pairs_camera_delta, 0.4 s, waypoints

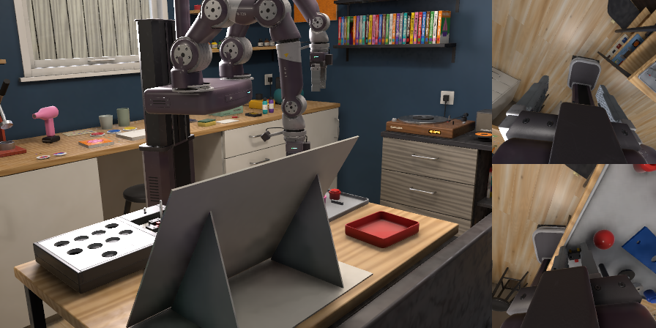R 149 47 1452, 4 97 25, -12 25 -96, 27. L 265 -281 1740, 3 97 25, -34 25 -91, 94. Base. Camera 1263, -3 -97 -25

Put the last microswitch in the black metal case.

R: position x=+4 y=-1 z=+2 rotation rx=-0.7 ry=-24.7 rz=-6.3 grip=-27 | L: position x=+0 y=+0 z=+0 rotation rx=+0.0 ry=+0.0 rz=+0.0 | base forward=+0 left=+0 turn_left=+0.0
